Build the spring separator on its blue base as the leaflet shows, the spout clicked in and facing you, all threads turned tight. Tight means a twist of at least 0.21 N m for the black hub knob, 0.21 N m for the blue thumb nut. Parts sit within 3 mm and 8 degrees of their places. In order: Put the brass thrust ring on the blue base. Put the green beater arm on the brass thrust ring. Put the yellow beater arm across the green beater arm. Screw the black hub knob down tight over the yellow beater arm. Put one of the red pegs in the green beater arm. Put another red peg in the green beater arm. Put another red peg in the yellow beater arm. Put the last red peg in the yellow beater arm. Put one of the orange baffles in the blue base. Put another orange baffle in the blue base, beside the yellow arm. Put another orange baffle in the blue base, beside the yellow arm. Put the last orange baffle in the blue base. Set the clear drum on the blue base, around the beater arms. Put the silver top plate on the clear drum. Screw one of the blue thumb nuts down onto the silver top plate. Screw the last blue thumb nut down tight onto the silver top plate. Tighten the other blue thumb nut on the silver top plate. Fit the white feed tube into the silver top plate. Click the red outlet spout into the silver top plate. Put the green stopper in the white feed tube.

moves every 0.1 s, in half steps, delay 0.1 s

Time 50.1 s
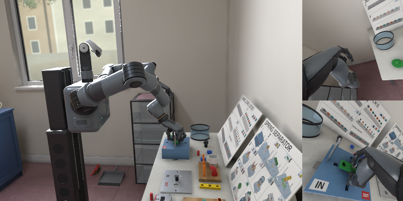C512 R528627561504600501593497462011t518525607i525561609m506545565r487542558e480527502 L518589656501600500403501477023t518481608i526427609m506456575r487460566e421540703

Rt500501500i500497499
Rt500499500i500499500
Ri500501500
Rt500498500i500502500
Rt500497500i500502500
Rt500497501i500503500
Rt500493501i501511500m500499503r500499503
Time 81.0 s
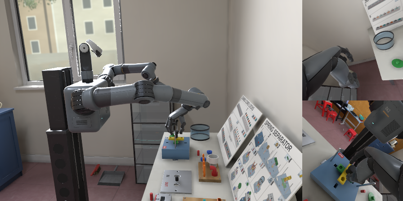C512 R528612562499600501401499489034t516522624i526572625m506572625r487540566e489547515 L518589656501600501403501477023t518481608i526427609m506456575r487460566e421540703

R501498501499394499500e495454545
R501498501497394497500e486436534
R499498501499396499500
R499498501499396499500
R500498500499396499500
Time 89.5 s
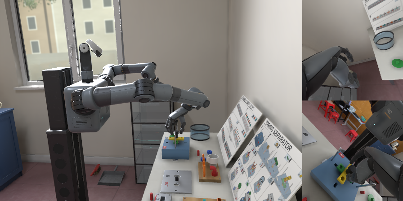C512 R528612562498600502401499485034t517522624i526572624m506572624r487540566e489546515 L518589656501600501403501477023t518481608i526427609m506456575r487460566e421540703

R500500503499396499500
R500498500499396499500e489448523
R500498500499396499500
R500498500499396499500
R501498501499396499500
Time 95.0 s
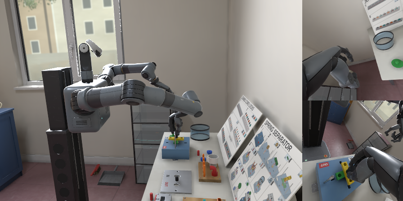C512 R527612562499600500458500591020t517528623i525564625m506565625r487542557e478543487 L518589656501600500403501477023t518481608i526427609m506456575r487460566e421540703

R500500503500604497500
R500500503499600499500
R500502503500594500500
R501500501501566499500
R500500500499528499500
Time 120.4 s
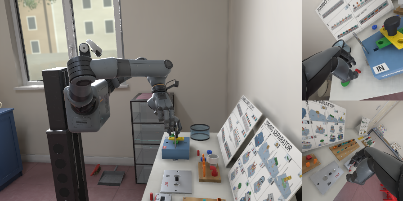C512 R512579490501600500525500403034t517521623i526572625m506572625r487540566e433520463 L527628599500600500400500497021t517472623i525434624m506434624r487460567e481530668

R482528421500414500500
R485538430499428499500
R491538452499450499500
R495532476500468500500
R498518493500484500500
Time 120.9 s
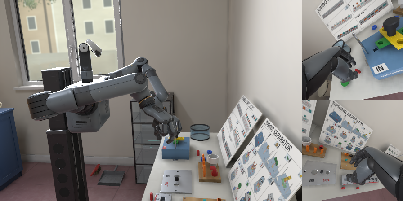C512 R508587471501600500582499443034t517521623i526572625m506572625r487540566e403546454 L527628598501600500400501497021t517472623i525434624m506434624r487460567e481530668

hold
R500500500
hold
hold
R500500500 L500504500
L501512501
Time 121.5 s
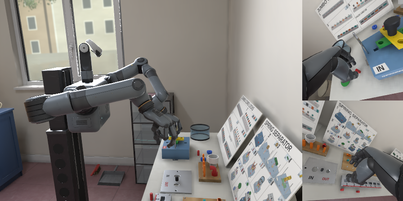C512 R508589470501600500586499449034t517521623i526572625m506572625r487540566e401548454 L527629599501600500400501497021t517472623i525434624m506434624r487460567e481530668

L501520501
L500526500
L500526500
L500520500
L500512500
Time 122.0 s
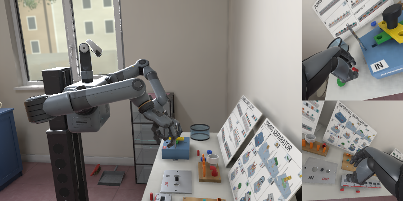C512 R508589470501600500586499449034t517521623i526572625m506572625r487540566e401548454 L527634599501600500400501497021t517472623i525434624m506434624r487460567e483533667

L499504501
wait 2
Lt500499500i500501500m500501500
Lt500496500i500504500m500504500
hold
Lt500496500i500504500m500504500
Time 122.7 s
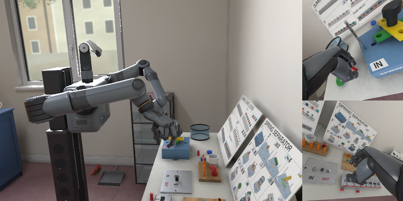C512 R508589470501600500586499449034t517521623i526572625m506572625r487540566e401548454 L527635599501600500400501497019t517471623i525436624m506435624r487460567e483534667

Lt500497500i500504500m500504500
Lt500497500i500504500m500504500
Lt500497500i500504500m500504500
Lt500497500i500504500m500504500
Lt500496500i500505500m500504500
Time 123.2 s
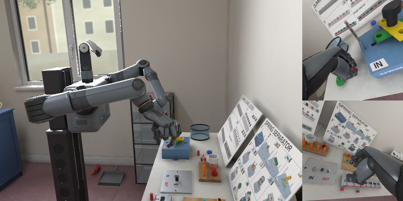C512 R508589470501600500586499449034t517521623i526572625m506572625r487540566e401548454 L527635599501600500400501497007t517466623i525442625m506442624r487460567e483534667

Lt500501500i500502500m500499500
Lt501494498i500502499m500502499r500500499
Lt501487495i500505497m500505497r500500497
hold
Li500506498r500500497
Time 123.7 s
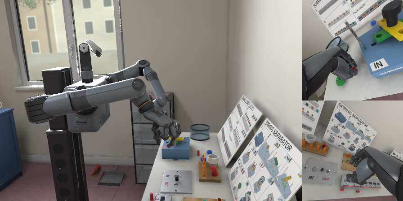C512 R508589470501600500586499449034t517521623i526572625m506572625r487540566e401548454 L527635599501600500400501497004t517464623i524444624m506444624r487460566e483534667

Lt501490497m500506498r500500497
Lt501490497r500500497
Lr500500497
L500498500t501488496i499506498m500506497r500500497
L500478500i499507498
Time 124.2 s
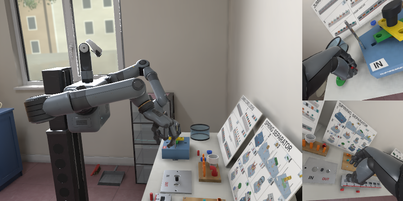C512 R508589470501600500586499449034t517521623i526572625m506572625r487540566e401548454 L527635599501600500400501497002t517463623i524444624m506444624r487460561e483534667

L501452499m500507497r500499497
L500424494t501487496i499507497
L500404489500502497500
L500394480t501486495i499507497m500507496r500499499
L500394472501502499500t502484494i499508497m500508496e475456498
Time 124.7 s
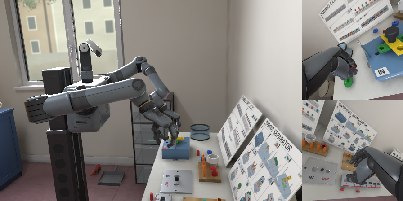C512 R508589470501600500586499449034t517521623i526572625m506572625r487540566e401547454 L527620597502600500400502498002t517463623i524445624m506444624r487459557e478527670

L502400455503502497500r500499499e487458482
L505410441501502496500e501466467
L504440421500504497500e518474445
L506476408500504497500
L503526417
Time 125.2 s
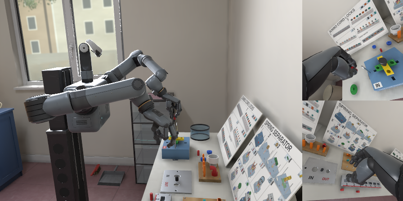C512 R507589471501600500586499449034t517521623i526572625m506572625r487540566e401547454 L528595584505600500400505500001t517462623i524445624m506444624r486457556e476517663

L502568438500502497500
L502582463
L500574486
L499558499
L499540501
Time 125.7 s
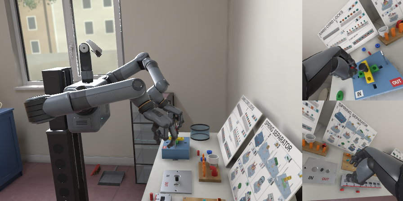C512 R508589470501600500586499449034t517521623i526572625m506572625r487540566e401548454 L528610569506600501400506502001t517462623i524445624m506444624r486457556e486522647

L499520501
L500506500
Lt501485495
hold
hold
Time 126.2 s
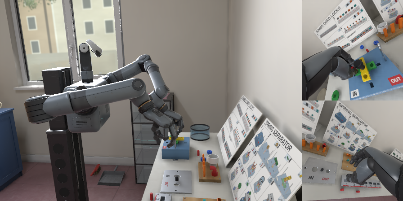C512 R508589470501600500586499449034t517521623i526572625m506572625r487540566e401548454 L528615569506600501400506502001t517462623i524445624m506444624r486457556e488525645

L500502503501500499500
L500504503500500497500
L499506501500500497500
L499510501
L500514500
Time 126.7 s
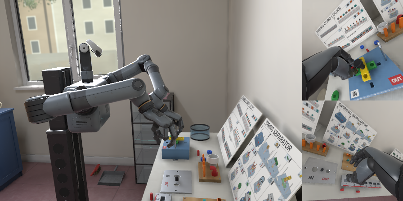C512 R508589470501600500586499449034t517521623i526572625m506572625r487540566e401548454 L528616569508600501400508502001t517462623i524445624m506444624r486457556e488525645

L500516500
L500510500
hold
hold
Lt500489496i500506498m500506497
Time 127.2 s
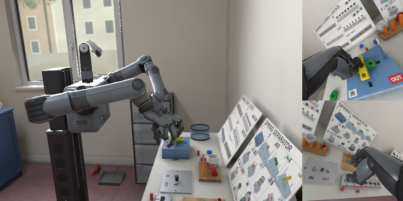C512 R508589470501600500586499449034t517521623i526572625m506572625r487540566e401548454 L528619569508600501400508502001t517462623i524445624m506444624r486457556e489526644

Lt500496499i500502499m500502499
Lt500501500i500499500m500499500
Lt500501500i500499500m500499500
Lt500502500i500498500m500498500
Lt500502500i500498500m500498500
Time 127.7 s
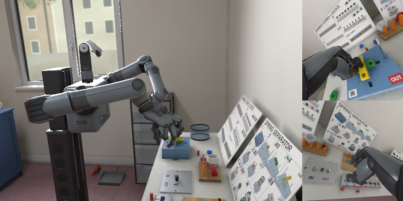C512 R508589470501600500586499449034t517521623i526572625m506572625r487540566e401548454 L528619569508600501400508502005t517464623i524443625m506443625r486457556e489526644

Lt500506500i501494500m500494500r500501502
Lt500507500i501492500m500492500r500501505
Li501494500m500494500r500502506
Lr500502506
Lr500501505
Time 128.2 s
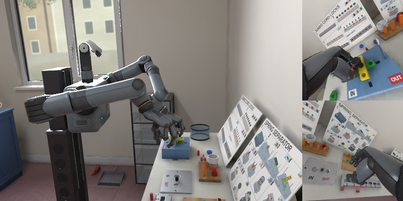C512 R508589470501600500586499449034t517521623i526572625m506572625r487540566e401548454 L528619569508600501400508502020t517471623i525435625m506434624r487459561e489526644

Lr500500504
hold
hold
R506480511500502500500t500504501i500495500m500494500 L500482500r500500501
R515464525500504500500 L500460503
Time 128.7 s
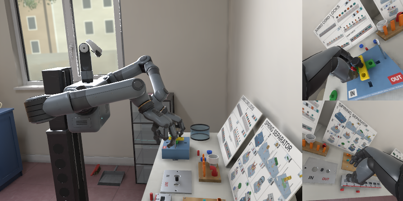C512 R508589471501600500586499449034t517521623i526572625m506572625r487540566e401548454 L528619569508600501400508502021t517472623i525434625m506434625r487460566e489526644

R532464553500508500500t500504500i499495500m500495500 L499438510
R548476580500514500500t500501500i500499500 L497426520500498500500e472462532
R557488594499516501500t500507498i500497499m500496498r500500499 L498418540500496503500e463460547
R558500598500518500500t500502500i500499500m500499500r500500501e612406539 L495418559500494503500
R557508597499520499500t500503500i500498500m500498500r500500501e613412556 L493426576500492503500
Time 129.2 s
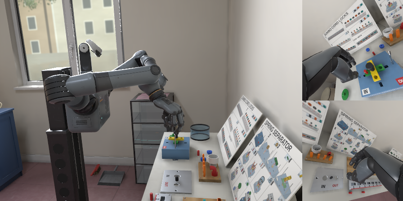C512 R519582489500600500580500440021t517528623i525566624m506564624r487540566e419531456 L528600575507600501400507500021t517472623i525434625m506434625r487460567e482518652

R555512595499522499500t500506498i500496499m500497499r500500498 L489438586500492503500
R555520595500522500500t500499500i500501500m500501500r500500499 L489450595499492504500
R557526594501522499500i500501500r500500501 L490458599499492504500
R555532593501524499500i500502501r500500501 L489466603500490503500
R552536590501524499500t500499501r500500501e596492593 L487472605500490503500
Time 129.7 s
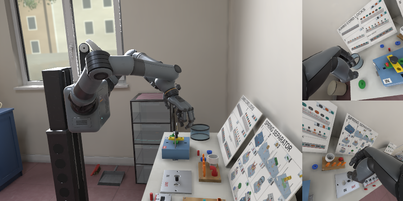C512 R535587515500600500565500424020t517529623i525565624m506565624r487540566e451514475 L525585600505600500400505492021t517472623i525434625m506434625r487460567e466516676

R551544588501522499500 L487478605501490504500
R548550586500522497500 L486484606501492504500
R545560580499520499500 L487492608500492503500
R543570573500520500500 L487498608500492503500
R538580565501518499500 L487504608501492504500
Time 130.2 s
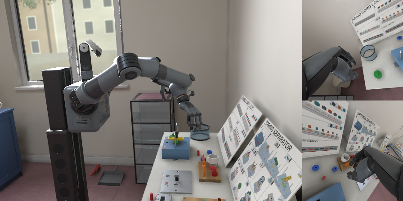C512 R548601538500600500547500412021t517528624i525565625m506565624r487540567e475518501 L521581629503600500401503484021t517472623i525434625m506434625r487460567e443526695

R532588553501516499500 L487512602501492504500
R522588535501512499500 L487522591500494503500
R513582518501510499500 L490530577501496501500e444540512
R506564506500506497500 L494532550501496501500
R501544501 L498528523
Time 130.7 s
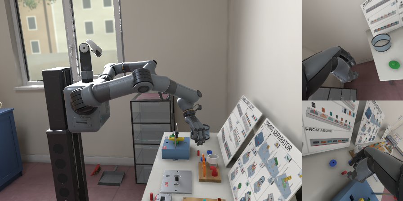C512 R555624549500600500534500406021t517528624i525565625m506565624r487540567e487536518 L518586654501600500402501478021t517472623i525434625m506434625r487460567e423538702

R501522499 L499518507
hold
R499500499
hold
hold
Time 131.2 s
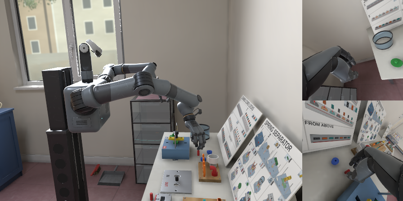C512 R555628549501600500534500406021t517528624i525565625m506565624r487540567e488540519 L518589656500600500402500478021t517472623i525434625m506434625r487460567e421540703

hold
R500506500501500501500
R499512499
R499520499
R500526500
R500524500
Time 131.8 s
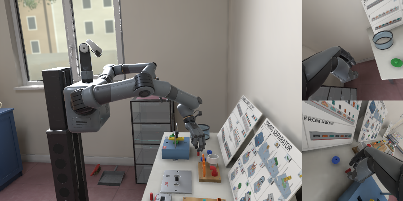C512 R555632548500600501534501406021t517528624i525565625m506565624r487540567e488541519 L518589656500600501403500478021t517472623i525434625m506434625r487460567e421540703

R500518500
R500510500
hold
hold
R499500499t500504500i500496500m500497500
Rt500506500i499494500m500495500
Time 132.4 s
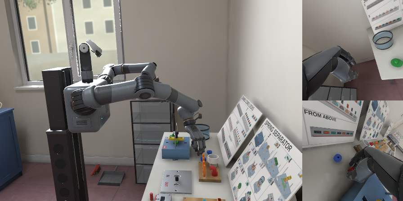C512 R555635549500600501534501406021t517528624i525565625m506565624r487540567e489544520 L518589656500600501403500478021t517472623i525434625m506434625r487460567e421540703

Rt500506500i499494500m500495500
Rt500505500i499494500m500495500
Rt500505500i499494500m500495500
Rt500505500i499493500m500495500
Rt500500499i500497500m500497500
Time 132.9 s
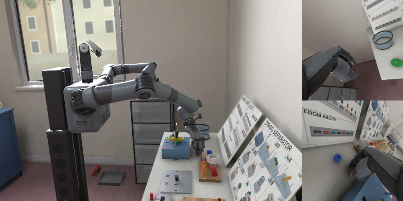C512 R555635549500600501534501406005t517536624i524557625m506558625r487540567e489544520 L518589656500600501403500478021t517472623i525434625m506434625r487460567e421540703

Rt501508497i500496498m500497498r500500499
R500500500t501515495i500493497m500495497r500500497
Rt502521493i499491496m500493496
Rt502519493r500500497
Ri499490496m500491496r500500497
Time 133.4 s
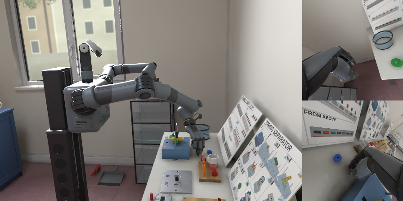C512 R555635549500600501534501406001t517538623i524555625m506557625r487540564e489544520 L518589656500600501403500478021t517472623i525434625m506434625r487460567e421540703

Rr500500497
Rm500490495r500500497
hold
R500496500r500501497
R497476500500496500500e496476499
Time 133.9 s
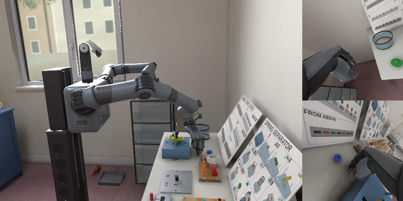C512 R555635549500600501534501406000t517539623i524554625m506558625r487540560e489544520 L518589656500600501403500478021t517472623i525434625m506434625r487460567e421540703

R493452502500488500500
R479428505499470499500r500501498
R461416509497452497500
R441420512497442497500 L499498499
R425436517496438499500
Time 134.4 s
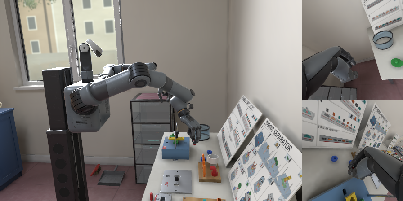C512 R549618550502600500559498419000t517539623i524554625m506557625r487542557e484529514 L518589656500600500403500478021t517472623i525434625m506434625r487460567e421539703

R415452521496440499500
R411468523497444500500
R424494518497458500500
R445518514497474500500
R473532507499488501500
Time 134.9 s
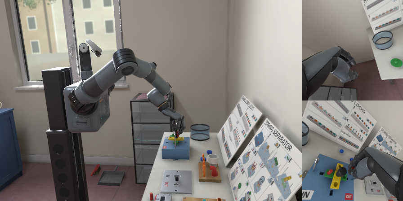C512 R527610555505600498590494456000t517539623i524554625m506557624r487542556e472514501 L518589656500600500402500478021t517472623i525434625m506434625r487460567e421539703

R494532503
R500520500
hold
hold
hold
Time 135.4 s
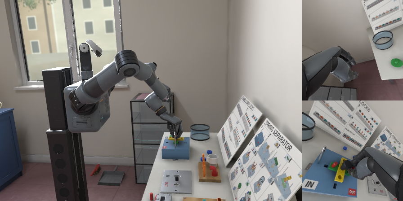C512 R525615556505600498591495459000t517539623i524554625m506557624r487542556e473515502 L518589656500600501403500478021t517472623i525434625m506434625r487460567e421539703

hold
R500502500
R500504500500500497500
R499506499e502496510
R499510499
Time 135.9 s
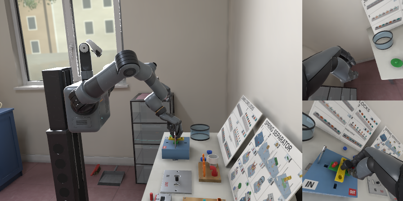C512 R525616556506600498591494459000t517539623i524554625m506557624r487542556e474515502 L518589656500600501403500478021t517472623i525434625m506434625r487460567e421539703

R500514500
R500518500
hold
R500504500
hold
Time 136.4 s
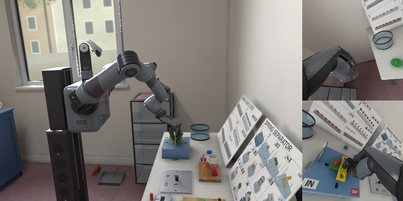C512 R525619556506600498591494459000t517539623i524554625m506557624r487542556e475516504 L518589656500600501403500478021t517472623i525434625m506434625r487460567e421539703

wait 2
Rt501508498i500496499m500494498
Rt500501500i500500501m500499500
Rt500499500i500501500m500501500
Rt500499499i500501499m500502499
Rt500498499i500502499m500502499
Rt500498500i500503500m500503500
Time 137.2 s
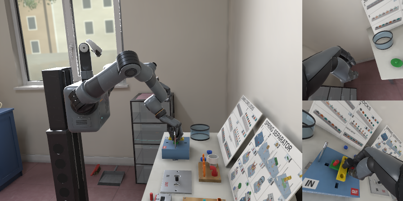C512 R525619556506600498591494459004t517537623i524555625m506559625r487542556e475516504 L518589656500600501403500478021t517472623i525434625m506434625r487460567e421539703

Rt500491500i501512500m500508500r500499504
Rt500493501r500499505
Ri501507500m500503500r500500506
Ri500501500r500499506
Rr500499505
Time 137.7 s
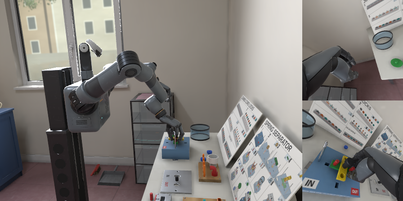C512 R525619556506600498591494459022t517529624i525566625m506567624r487541561e475516504 L518589656500600501403500478021t517472623i525434625m506434625r487460567e421539703

Rm500499500
hold
hold
R500480500
R499458499499502499500
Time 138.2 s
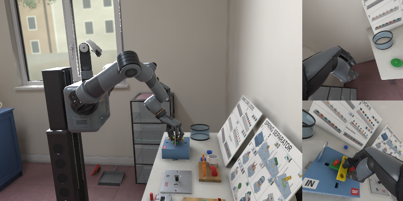C512 R525619556506600497591494459021t516528624i525566625m506566624r487540566e475516504 L518589656500600501403500478021t517472623i525434625m506434625r487460567e421539703

R496436493499510499500
R493422482500518500500
R488416461503524500500
R482422438503530500500
R473438418500538500500
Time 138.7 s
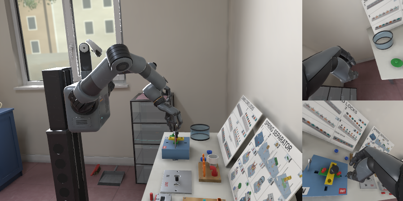C512 R523600550506600498584493446021t517528624i525565624m506566624r487540566e466509497 L518589656500600500403500478021t517472623i525434625m506434625r487460567e421539703

R470454404500542500500e444486448
R467472399501544501500e445496447
R467486396501548501500e451508447
R467498393500550500500e457518447
R467506393500550500500e464534440
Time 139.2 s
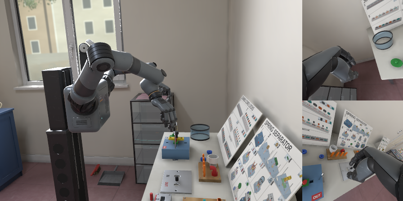C512 R515591524505600498556495417021t517528624i525565624m506566624r487540566e451507482 L518589656500600500402500478021t517472623i525434625m506434625r487460567e421539703

R467514393501552501500
R467522393501554501500
R467526396501554501500e464546451
R467530396501552501500
R467538396501550501500
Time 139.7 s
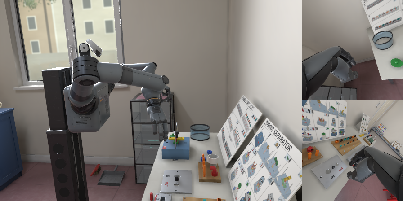C512 R506595496504600499510498401021t517528624i525565624m506566624r487540566e440518467 L518589656500600500403500478021t517472623i525434625m506434625r487460567e421539703

R469544400501548501500e467544468
R470548404500546503500e471542472
R472554408501544501500e476538479
R472562414501540501500e481530485
R475570423501534501500e490528487
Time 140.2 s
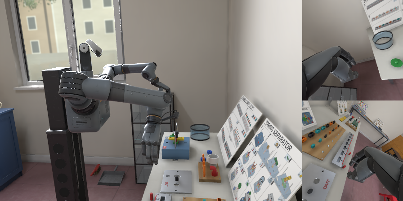C512 R497609469502600500467501406021t517528624i525565624m506566624r487540566e431530458 L518589656500600500403500478021t517472623i525434625m506434625r487460567e421539703

R482576441500528500500e507524493
R488576461500522500500
R494560480500514500500
R497540494
R499520501
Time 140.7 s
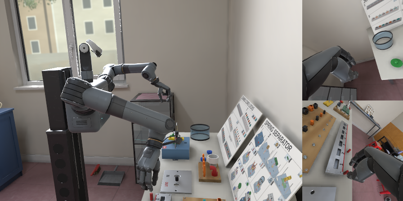C512 R494627457501600501448501415021t517528624i525565624m506566624r487540566e433535457 L518589656500600501403500478021t517472623i525434625m506434625r487460567e421540703

hold
hold
hold
R503504500
R503512500500502500500
R500522500e510512498
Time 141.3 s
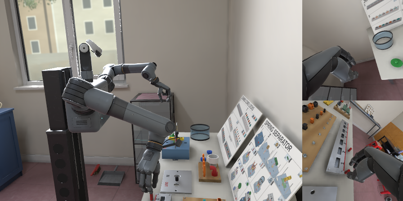C512 R494629457501600501448501415021t517528624i525565624m506566624r487540566e435536457 L518589656500600501403500478021t517472623i525434625m506434625r487460567e421539703

R500526500
R500524500
R500518500
hold
R499502501
